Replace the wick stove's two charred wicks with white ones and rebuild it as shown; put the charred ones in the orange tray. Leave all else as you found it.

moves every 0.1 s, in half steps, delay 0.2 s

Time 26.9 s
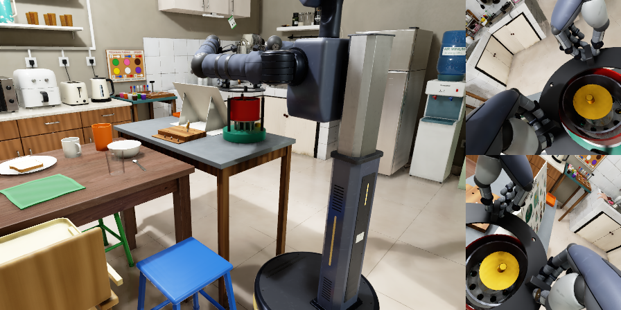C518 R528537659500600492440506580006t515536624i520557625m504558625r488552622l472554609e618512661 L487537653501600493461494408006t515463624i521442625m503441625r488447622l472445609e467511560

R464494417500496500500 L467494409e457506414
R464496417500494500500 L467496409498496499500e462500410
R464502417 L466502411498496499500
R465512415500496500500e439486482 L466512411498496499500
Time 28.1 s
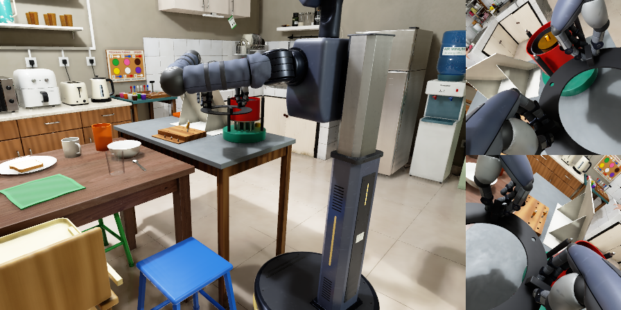C518 R509559614501600494434506574006t515536624i520557625m504558625r488552622l472554609e587518652 L469559605501600494469495405006t515463624i521442625m503441625r488447622l472445609e453522508

R495594484499500502500 L494594481500498500500i499515494m501510496
R493592482e496554485 L494594481
R495592484500498500500e494554481 L494592481
R493592485e495552479 L495592484
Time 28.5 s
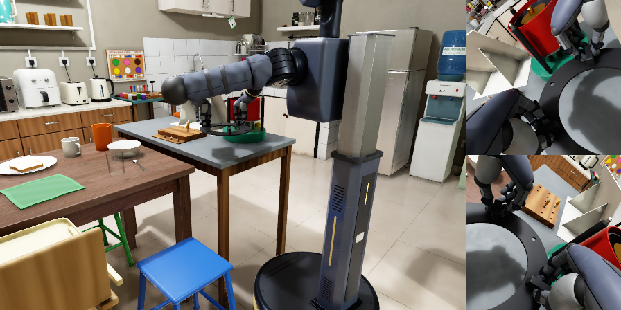C518 R508583610501600493433506574006t515536624i520557625m504558625r488552622l472554609e586529649 L467583601501600494470495405006t515463624i521442625m504442625r488447622l472445609e454528503

R493584485 L495584484
R495574486 L496574485
R499554492 L499554492
R501532498 L500534497
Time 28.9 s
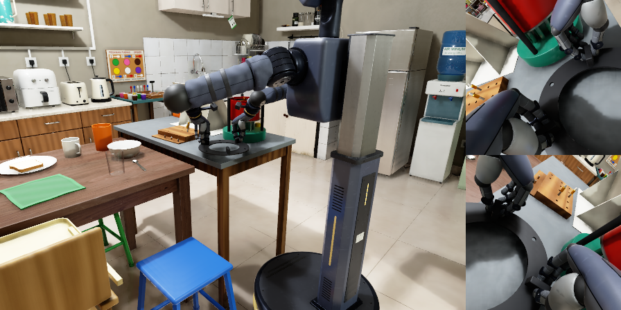C518 R506599607501600493432506573006t515536624i520557625m504558625r488552622l472554609e584539644 L466599598501600494470495405006t515463624i521442625m504442625r488447622l472445609e456534501

R502514501 L500514500
R502504501
R500504500500500500500
R500504500 L500502500
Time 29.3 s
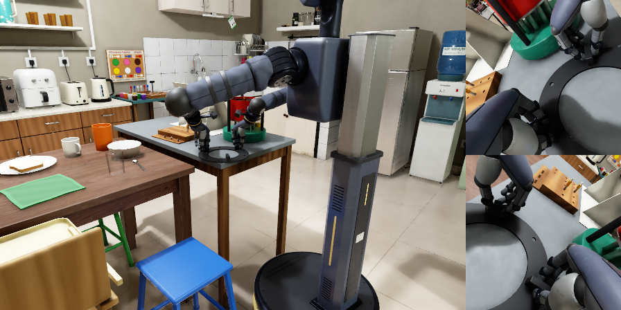C518 R506603607500600493432505573006t515536624i520557625m504558625r488552622l472554609e585541644 L466603598501600494470495405006t515463624i521442625m504442625r488447622l472445609e457535501

Rt502520492i500489495m501494497 Lt502480493i499511496m501507497
Rt501507498i500496499m500498499 Lt501493498i500504499m500502499
R502502501t500499500i500501500m500501500r500501500l500501500 L500500500t500501500i500499500m500499500r500499500l500499500
R502500501t500498500i500502500m500502500r500503500l500503500 L500498500t500502500i500498500m500498500r500497500l500497500
R500496500t500497500i500503500m500503500r500504500l500504500 L500494500t500503500i500496500m500497500r500496500l500496500
R500476500t500496500i500504500m500504500r500505500l500505500 L500476500500498500500t500503500i500496500m500496500r500495500l500495500e495484496
R502450501t500494500i500505500m500505500r500509500l500508500 L502452501t500505500i500495500m500495500r500490500l500492500
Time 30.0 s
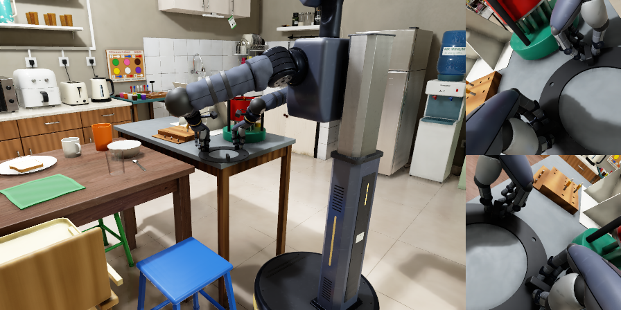C518 R506603607501600493432505573011t515533624i520559625m504560625r488554622l472556609e585541644 L466603598501600494470495405011t515466624i521440625m504440625r488445622l472443609e457535501

R509426511500504500500t500496500r500509500l500509500 L506426509498498499500i500498500m500497500l500492500
R516410519499506502500t500498500i501502500 L509408521500496497500i500499500r500494500
R518400526498508503500i501501500e520458527 L512400528498494496500
R519398529498510503500 L513398529498494496500
